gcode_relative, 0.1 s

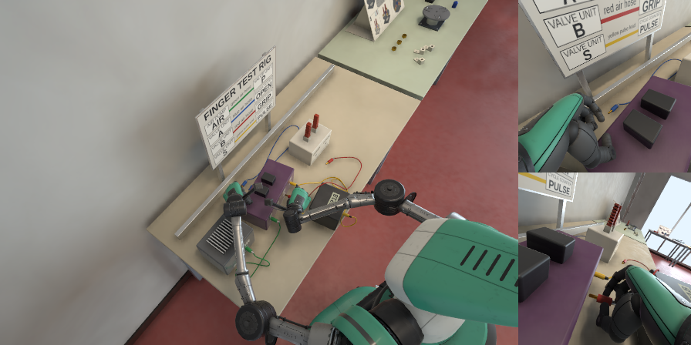R 604 18 38, 39 -9 -91, 40 -88 26, 2, tips 16 34 106, 19 57 109, 6 45 62, -10 43 56, -22 42 51. L 688 178 104, 2 -42 -91, -100 -1 -1, 12, tips 17 -28 106, 17 -66 108, 7 -44 74, -10 -40 66, -21 -39 60. Base. Camera 149 411 1185, 47 -26 -85, -55 -84 -5

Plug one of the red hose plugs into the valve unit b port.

T1 G91 G1 X1.5 Y0.8 Z0.2 A0.0 B0.0 C0.0 S0.0
T2 G91 G1 X0.0 Y0.0 Z0.0 A0.0 B0.0 C0.0 S11.4
